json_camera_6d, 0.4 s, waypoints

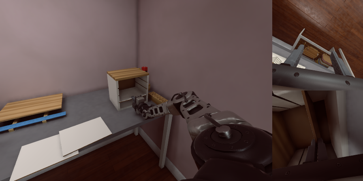R -23 56 849, -47 -38 80, 0 90 43, 4. L -735 341 -53, -13 85 52, -61 35 -71, 70. Base. Head -52 25. Camera 1243, 0 -90 -43
{"right": {"position": [-0.023, 0.056, 0.849], "rotation": [0.885, -0.199, 0.421, -0.003, 0.901, 0.433], "gripper": 0.004}, "left": {"position": [-0.735, 0.341, -0.053], "rotation": [0.782, 0.406, -0.473, -0.611, 0.347, -0.712], "gripper": 0.070}, "base": [0.000, 0.000, 0.000], "head": [-0.905, 0.443]}

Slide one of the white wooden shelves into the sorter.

{"right": {"position": [-0.025, 0.055, 0.849], "rotation": [0.884, -0.201, 0.423, -0.007, 0.898, 0.441], "gripper": 0.026}, "left": {"position": [-0.735, 0.341, -0.053], "rotation": [0.782, 0.405, -0.474, -0.611, 0.345, -0.713], "gripper": 0.070}, "base": [0.000, 0.000, 0.000], "head": [-0.905, 0.442]}
